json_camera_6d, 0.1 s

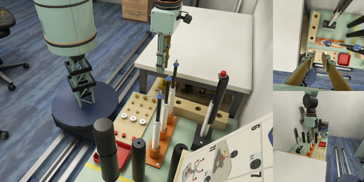R 107 -107 874, 0 76 65, -39 60 -70, 32. Base. Camera 799, 0 -76 -65
{"arm": {"position": [0.107, -0.107, 0.874], "rotation": [0.922, 0.251, -0.295, -0.388, 0.601, -0.699], "gripper": 0.032}, "base": [0.000, 0.000, 0.000]}

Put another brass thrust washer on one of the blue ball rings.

{"arm": {"position": [0.103, -0.084, 0.926], "rotation": [0.922, 0.253, -0.294, -0.387, 0.601, -0.699], "gripper": 0.032}, "base": [0.000, 0.000, 0.000]}
